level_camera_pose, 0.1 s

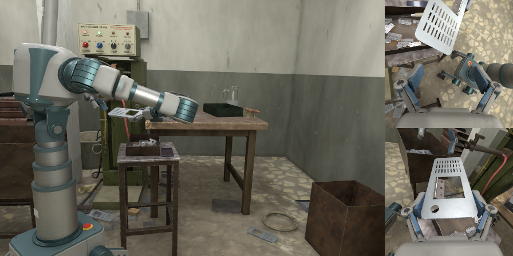R -298 244 1377, -84 26 48, 39 -34 86, 85. L -486 222 1412, 59 76 -27, -13 -24 -96, 96. Base. Camera 1106, 1 22 98, 100 -3 0
R426561594416526548539466586085 L378556603559576473487476404096 B500500500

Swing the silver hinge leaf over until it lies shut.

R426561594416525548539466586076 L387548599549581468475478406096
